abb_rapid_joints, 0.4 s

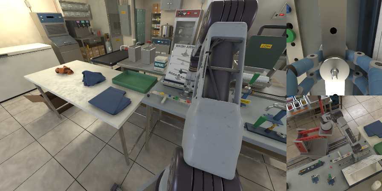R joints 51 41 82 0 56 9, 694 -503 948, 1 -1 -100, 50 -87 1, 30, tips 18 -22 146, 18 23 146, -18 23 145, -18 -22 145. Torso joints 403. Base. Head -31 37. Camera 289 145 1388, 69 -41 -60, -52 -86 0
MoveAbsJ [50.9,41.4,82.2,-0.1,55.8,9.1], vmax, fine, tool0;
g_MoveTo 29.5;
Set_thumb [18.5,-22.4,145.8];
Set_index [18.4,23.1,145.7];
Set_middle [-18.4,23.1,145.5];
Set_ring [-18.4,-22.4,145.4];
Set_torso [403.0];
Set_base [0.0,0.0,0.0];
Set_head [-31.0,36.9];

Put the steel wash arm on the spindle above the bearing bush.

MoveAbsJ [50.9,41.5,82.3,-0.1,55.5,9.2], vmax, fine, tool0;
g_MoveTo 33.9;
Set_thumb [18.5,-25.6,145.6];
Set_index [18.4,26.1,146.0];
Set_middle [-18.4,26.1,145.8];
Set_ring [-18.4,-25.8,145.7];
Set_base [0.1,0.0,0.0];
